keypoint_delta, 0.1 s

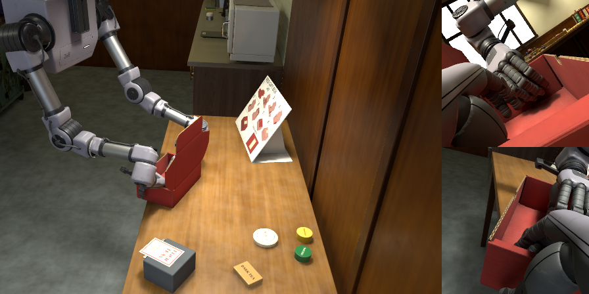R -238 949 1327, -28 94 21, 45 -7 89, 28, tips 15 25 125, 22 68 125, 5 68 125, -13 68 121, -33 70 109. L -146 949 1421, -26 82 -51, 28 57 77, 51, tips 15 -15 124, 24 -81 125, 5 -80 126, -14 -81 121, -35 -81 109. Base. Camera 1763, 2 49 87, 100 -5 0

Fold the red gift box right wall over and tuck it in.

R499500500502500504498501496t500503499i500499500m500499500r500499500l500498500 L496506503500507506493488486t496514500i500500500r500500500l500500500 B500500500
